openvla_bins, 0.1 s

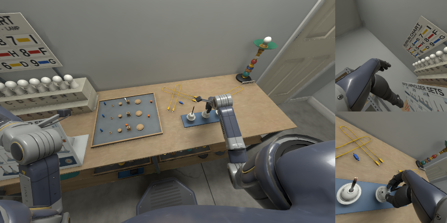R 260 -10 763, 0 60 80, 26 -77 58, 14, tips 15 32 124, 24 61 125, 6 61 125, -10 40 66, -22 39 58. L -521 31 373, -76 21 61, 54 74 41, 96, tips 15 12 123, 21 -106 124, 4 -106 125, -13 -107 122, -28 -104 102. Base. Head -11 54. Camera 712, 0 -59 -81

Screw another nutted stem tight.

129 128 128 128 105 94 38 128 128 128 128 128 128 128 128 128 128 128 128 128 128 128 128 128 128 128 128 128 255 128 128 128 128 128 128 128 128 128 128 128 128 128 128 128 128 128 128 128 128
